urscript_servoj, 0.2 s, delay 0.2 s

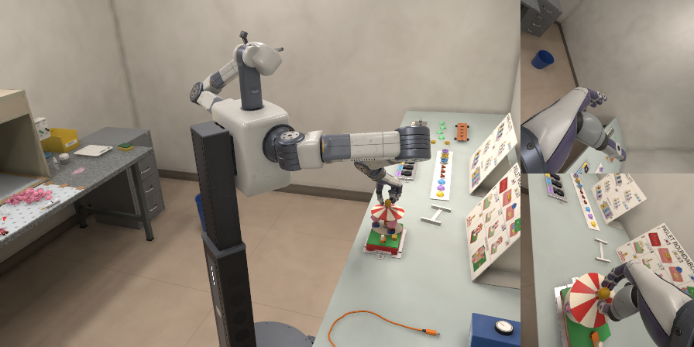R joints 98 43 -126 122 -143 65 -75, 498 -169 162, 0 -1 -100, 100 -8 0, 27, tips 15 26 124, 23 68 126, 6 68 126, -10 40 66, -22 39 60. L joints 94 92 -38 144 -128 109 -10, 376 445 661, 99 10 3, 8 -93 36, 96, tips 15 12 123, 21 -106 124, 4 -106 125, -13 -107 122, -28 -104 102. Torso joints 792. Base. Camera -532 -1302 990, 37 83 -42, 89 -44 -8
servoj([1.7145, 0.7472, -2.2072, 2.1344, -2.5043, 1.1289, -1.3166]) # right
rq_move(183) # right
set_thumb([0.015, 0.026, 0.124]) # right
set_index([0.023, 0.068, 0.126]) # right
set_middle([0.006, 0.068, 0.126]) # right
set_ring([-0.010, 0.040, 0.066]) # right
set_little([-0.022, 0.039, 0.060]) # right
servoj([1.6473, 1.6102, -0.6674, 2.5087, -2.2308, 1.9039, -0.1659]) # left
rq_move(0) # left
set_thumb([0.015, 0.012, 0.123]) # left
set_index([0.021, -0.106, 0.124]) # left
set_middle([0.004, -0.106, 0.125]) # left
set_ring([-0.013, -0.107, 0.122]) # left
set_little([-0.028, -0.104, 0.102]) # left
set_torso([0.792])
set_base([0.000, 0.000, 0.0000])

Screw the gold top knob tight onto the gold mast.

servoj([1.6697, 0.9093, -2.1484, 2.1059, -2.4953, 0.7982, -1.8414]) # right
rq_move(210) # right
set_thumb([0.015, 0.031, 0.124]) # right
set_index([0.024, 0.062, 0.125]) # right
set_middle([0.006, 0.063, 0.125]) # right
set_ring([-0.010, 0.041, 0.065]) # right
set_little([-0.021, 0.039, 0.060]) # right
servoj([1.6476, 1.6104, -0.6668, 2.5078, -2.2304, 1.9044, -0.1662]) # left
set_base([0.000, 0.000, -0.0001])
